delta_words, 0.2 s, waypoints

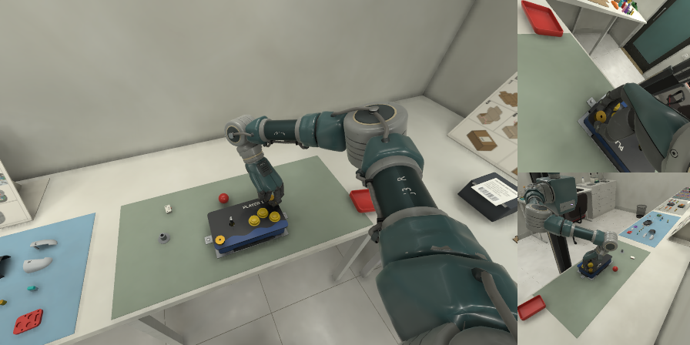R 33 541 418, 0 100 -1, 64 0 -77, 17, tips 16 30 124, 24 62 125, 6 62 125, -10 42 57, -22 41 51. Base. Head -20 46. Camera 605, 0 72 69, 100 0 0

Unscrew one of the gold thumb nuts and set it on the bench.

R right 1 away 1 ccw 57 close 15t500514496i499493498m500495498r500501499l501499501 B500500500 E498499
